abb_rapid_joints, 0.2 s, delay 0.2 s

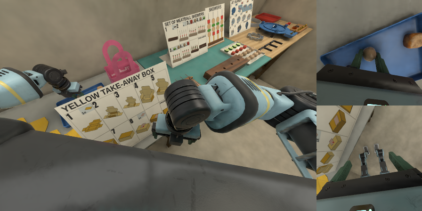R joints 99 15 -78 129 84 -105 112, 291 -20 160, 0 0 -100, 0 -100 0, 110. L joints 75 74 -65 85 77 -68 25, 490 548 26, 17 4 -99, 23 -97 0, 36. Torso joints 434. Base. Camera 169 12 532, 55 9 -83, 16 -99 0
T_ROB_R: MoveAbsJ [99.2,14.6,-78.3,129.1,84.0,-104.8,112.3], vmax, fine, tool0;
T_ROB_R: g_MoveTo 110.0;
T_ROB_L: MoveAbsJ [75.4,73.8,-65.1,85.2,76.9,-68.2,24.8], vmax, fine, tool0;
T_ROB_L: g_MoveTo 35.6;
Set_torso [433.6];
Set_base [0.0,0.0,0.0];

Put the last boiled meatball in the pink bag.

T_ROB_L: MoveAbsJ [78.2,75.6,-62.7,87.9,78.0,-73.5,25.0], vmax, fine, tool0;
T_ROB_L: g_MoveTo 33.6;
